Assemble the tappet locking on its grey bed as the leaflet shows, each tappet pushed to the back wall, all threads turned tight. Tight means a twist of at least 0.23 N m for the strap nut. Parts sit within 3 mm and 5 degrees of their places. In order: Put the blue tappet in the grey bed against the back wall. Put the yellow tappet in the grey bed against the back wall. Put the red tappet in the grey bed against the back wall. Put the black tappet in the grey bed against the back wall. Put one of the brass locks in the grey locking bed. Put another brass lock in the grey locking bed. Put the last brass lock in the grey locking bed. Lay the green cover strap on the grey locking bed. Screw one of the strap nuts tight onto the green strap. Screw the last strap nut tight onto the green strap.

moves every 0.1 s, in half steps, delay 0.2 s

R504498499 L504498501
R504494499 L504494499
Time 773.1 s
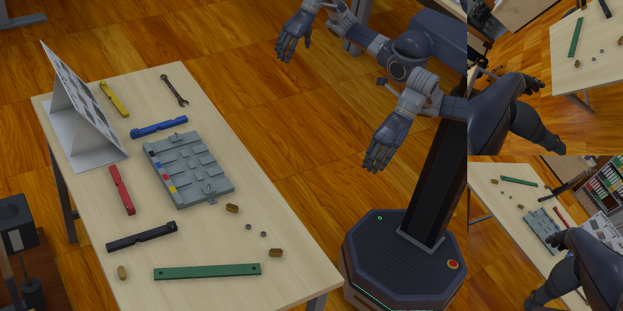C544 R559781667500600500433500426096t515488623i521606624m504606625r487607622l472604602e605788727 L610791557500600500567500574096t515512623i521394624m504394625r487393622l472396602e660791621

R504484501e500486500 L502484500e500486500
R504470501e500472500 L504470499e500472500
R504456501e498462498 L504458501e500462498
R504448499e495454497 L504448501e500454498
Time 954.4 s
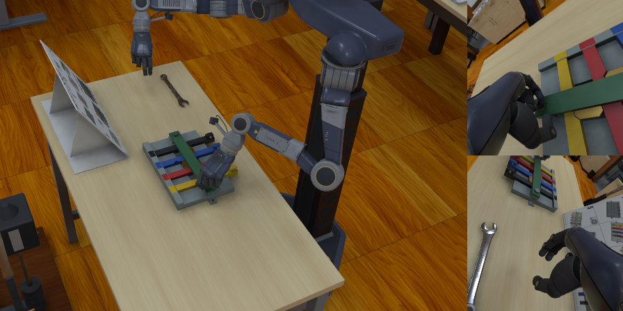C544 R429836711500600500511500401034t514522624i524571625m507571626r490540566l478539559e496792755 L492856585500600500571500571014t517472606i517429609m506457574r490460566l479461559e579819565

L521498477i499500500
L528500471
L524502462t495499500i500499500
L540502487
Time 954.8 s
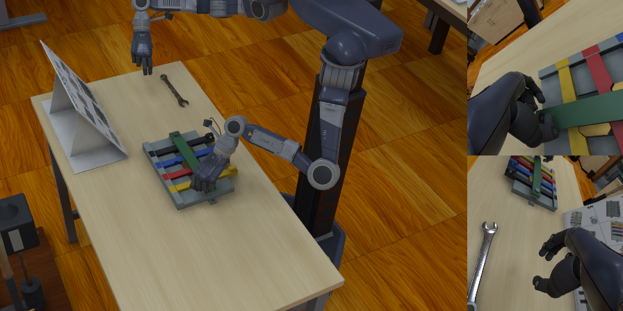C544 R429836711500600500511500401034t514522624i524571625m507571626r490540566l478539559e496792755 L488856580500600500572500570011t522473606i518435607m506457574r490460566l479461559e578818563

L548502522t493496498e533508509
L518502535t498498499
L482498522t501500500
L478498530
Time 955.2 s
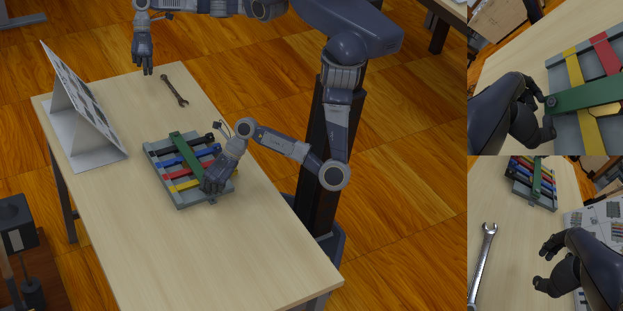C544 R429836711500600500511500401034t514522624i524571625m507571626r490540566l478539559e496792755 L496856580500600500571500570011t517472607i518435607m506457574r490460566l479461559e586819564

L484500540
L486500518i501505499
L487500487i501508498
L498498474
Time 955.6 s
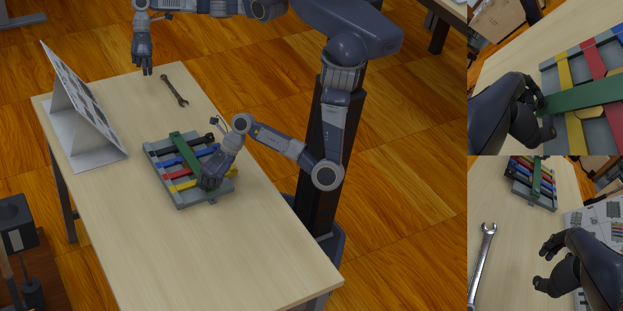C544 R429836711500600500511500401034t514522624i524571625m507571626r490540566l478539559e496792755 L492856585500600500571501571014t517472607i517428609m506457574r490460566l479461559e580820566

L511500477i500501500
L511500487i500499500
hold
hold
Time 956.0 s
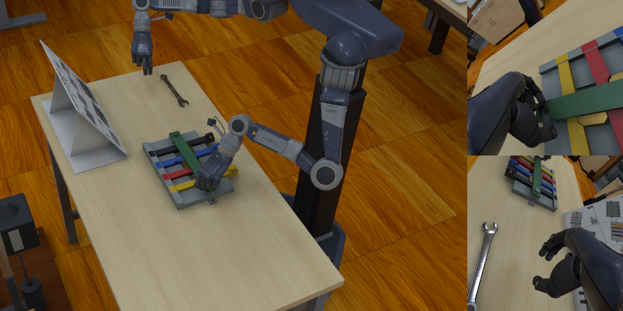C544 R429836711500600500511500401034t514522624i524571625m507571626r490540566l478539559e496792755 L491856581500600500571500570011t518472607i518436607m506457574r490460566l479461559e580819565

hold
L504500499500484500500
L503500497500470500500
L503500497500464500500e469510519
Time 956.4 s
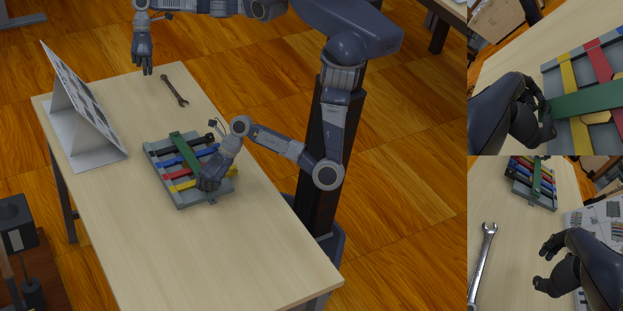C544 R429836711500600500511500401034t514522624i524571625m507571626r490540566l478539559e496792755 L492856581500600500571500570011t518472607i518434607m506457574r490460566l479461559e581819565

L502500498500464500500
L502500500500464500500
L504500501500464500500
L504500501500466500500
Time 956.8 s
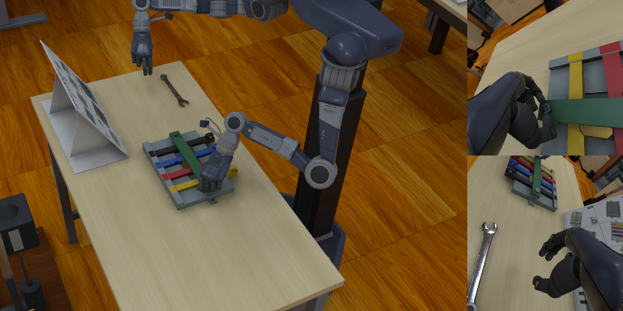C544 R429836711500600500511500401034t514522624i524571625m507571626r490540566l478539559e496792755 L492856581500600500551500586011t518472607i518434607m506457574r490460566l479461559e575822570

L502500500498468500500
L502498500498480500500
L504498499500494500500
hold
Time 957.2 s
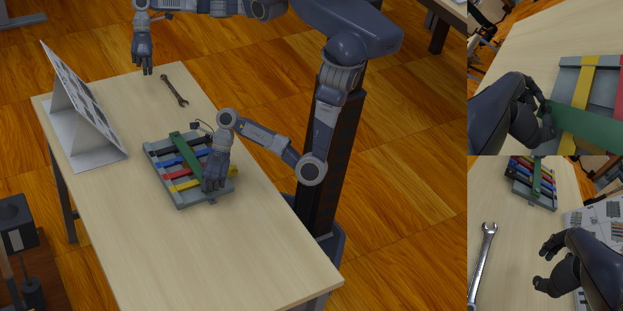C544 R429836711500600500511500401034t514522624i524571625m507571626r490540566l478539559e496792755 L492857581500600500527500596011t518472607i518434607m506457574r490460566l479461559e569823574

hold
Lt500496500i500504500
L502500500t500495500i500505500
hold
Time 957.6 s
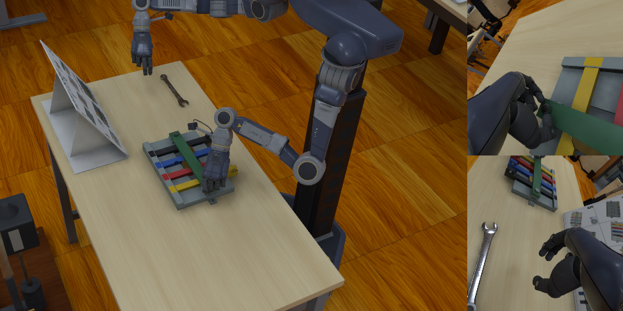C544 R429836711500600500511500401034t514522624i524571625m507571626r490540566l478539559e496792755 L492856581500600500524500597011t518472607i518434607m506457574r490460566l479461559e568823574

Lt500502500i501505500
Li500505500
Lt501498498i501503498m500500499
Lt501488494i502510493m500500497r500500498l500500498
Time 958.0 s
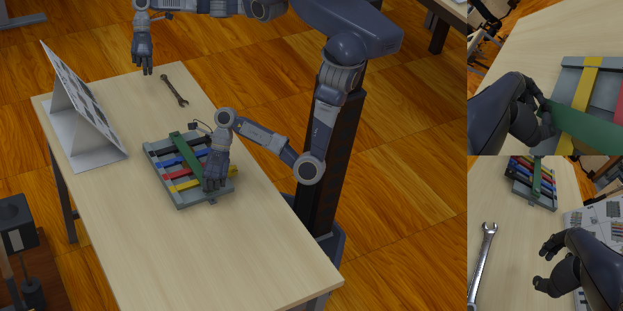C544 R429836711500600500511500401034t514522624i524571625m507571626r490540566l478539559e496792755 L492856581500600500524500597006t517469607i518439608m506457574r490460566l479461559e568823574

Lt502480490i504516489r500500497l501500497
L502498500500502500500t502480489i504518488m500500497r500500497
L501498494500514500500t502478488i504520487m500500497r500500497l501499497
L498500490500526500500m500500497r500500497e521494483
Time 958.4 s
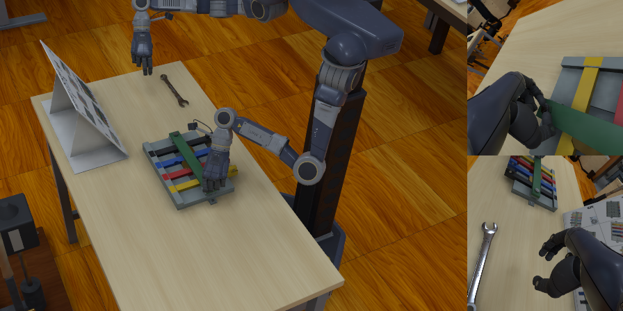C544 R429836711500600500511500401034t514522624i524571625m507571626r490540566l478539559e496792755 L492857581500600500524500597005t518468606i518440607m506457572r490460564l479461558e568823574

L498500490500530500500t502478487i504521486m500500497r500500497l500500498e524494480
L498500492500532502500m500500497r500500497l500500498e527496484
L498502492500532502500e527496484
L496502493498532500500m500500497r500499498l500499498
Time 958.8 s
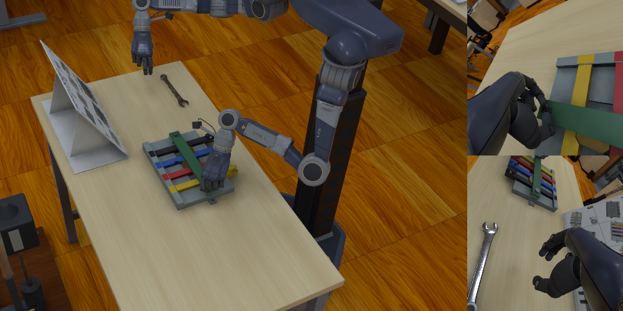C544 R429836711500600500511500401034t514522624i524571625m507571626r490540566l478539559e496792755 L492856581501600500540500592004t517468607i519441608m507456568r490460560l479460555e572822572

L497502495498532500500
L497502495500532500500
L497502495500532500500m500499498r499499498l500499499
L497502495500534500500
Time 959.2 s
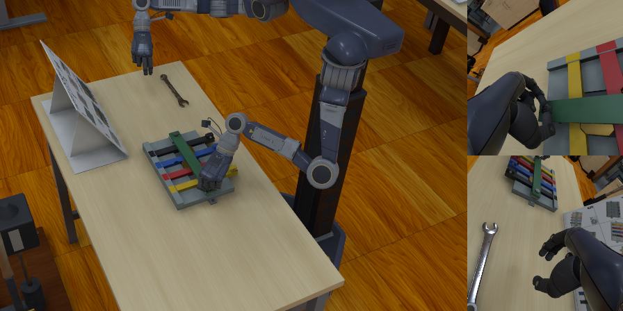C544 R429836711500600500511500401034t514522624i524571625m507571626r490540566l478539559e496792755 L492856580500600500561500579004t518468607i519441608m507456565r490459558l479459552e578821568

L497502495500534502500e522480472
L495502495500532502500t502477485r500498499
L495502497500532500500
L495502497498534500500
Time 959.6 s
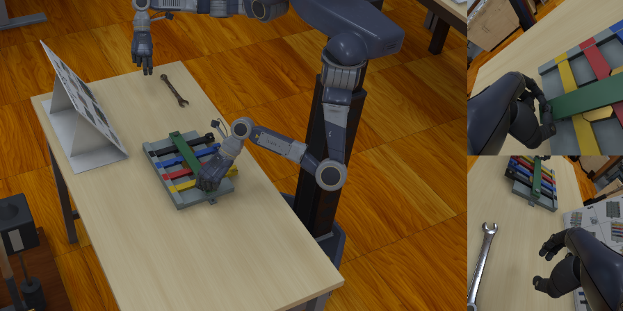C544 R429836711500600500511500401034t514522624i524571625m507571626r490540566l478539559e495792755 L491856580500600500579500562005t519469607i519442608m507455563r490459556l478458551e583818563

L495502497498534502500
L496502499500530502500
L496502499500520502500
hold
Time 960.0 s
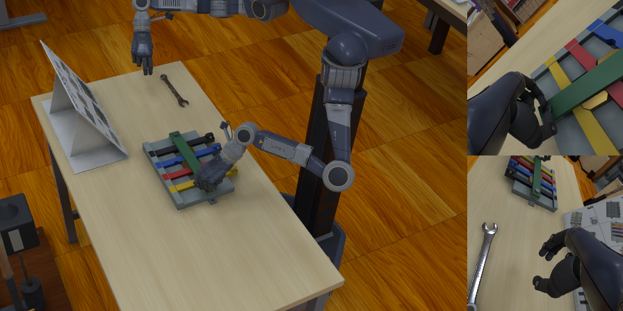C544 R429836711500600500511500401034t514522624i524571625m507571626r490540566l478539559e495792755 L491856580500600500591500541005t521469607i519441609m507455563r490457556l478458551e587814558

hold
L494502501500514500500
L494502501500526500500
L494502501500530500500e500468471
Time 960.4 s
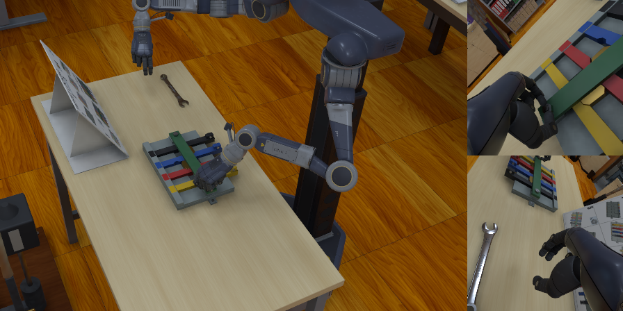C544 R429836711500600500511500401034t514522624i524571625m507571626r490540566l478539559e496792755 L491856580500600500594500533005t521469608i518441609m507455563r490457556l478458551e588812556

L495502503500530502500t497477485
L495502503500530502500
L495502505500530500500
L495502505500530500500
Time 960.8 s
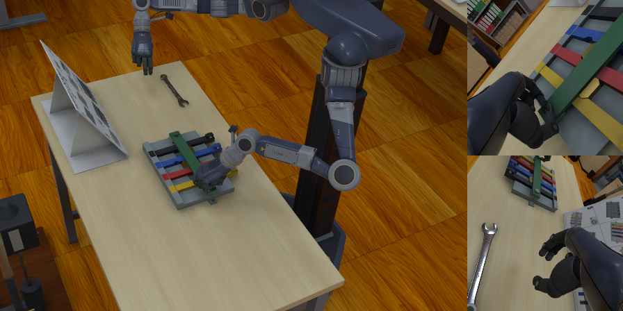C544 R429836711500600500511500401034t514522624i524571625m507571626r490540566l478539559e495792755 L491856580500600500599500514006t523469608i518441609m507455563r490457556l478458551e589806551

L495504505500528502500
L497504507500518502500
L497504507
L497504507500504500500t493477484
